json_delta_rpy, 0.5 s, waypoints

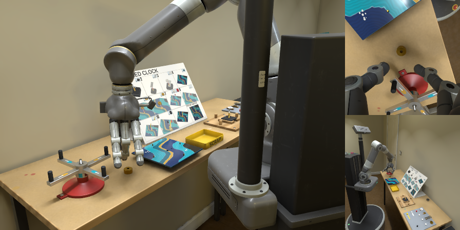R 263 410 946, 0 6 -100, -100 -4 0, 50, tips 0 -39 176, 30 123 158, 0 34 178, -30 122 160. Base. Camera -596 473 1315, 92 -24 -30, -26 -97 -2

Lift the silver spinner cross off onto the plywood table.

{"arm": {"position": {"x": -13.8, "y": 36.0, "z": 51.2}, "rotation": {"roll": 3.4, "pitch": 9.3, "yaw": -53.9}, "grip": 0.32, "thumb": {"thumb_x": 0.0, "thumb_y": 2.5, "thumb_z": 0.1}, "index": {"index_x": 0.0, "index_y": 1.0, "index_z": -1.0}, "middle": {"middle_x": 0.0, "middle_y": 1.0, "middle_z": 0.0}, "ring": {"ring_x": 0.0, "ring_y": 4.0, "ring_z": -4.0}}}
